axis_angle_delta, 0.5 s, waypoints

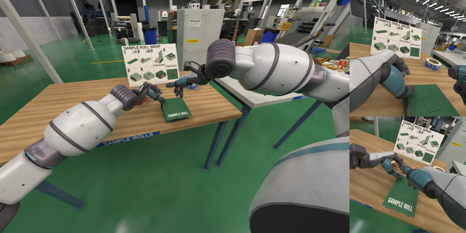R 585 -373 126, 9 25 -96, 91 -41 -2, 0, tips 83 118 98, 33 100 130, 7 105 137. L 756 -365 77, -12 -74 -66, -93 32 -19, 41, tips 27 -30 153, 30 -91 154, 6 -92 154. Camera 242 -52 436, 59 -48 -65, -63 -77 0

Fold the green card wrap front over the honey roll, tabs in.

right position: 4.1 -3.4 0.1; rotation: -0.55 -0.80 -0.24 18.8; index: 0.0 0.0 0.0; middle: 0.0 0.0 0.0
left position: 0.0 -0.3 -1.0; rotation: 0.64 -0.41 0.65 0.9; gripper: 5.5; thumb: -1.6 1.4 0.0; middle: 0.0 0.1 0.0
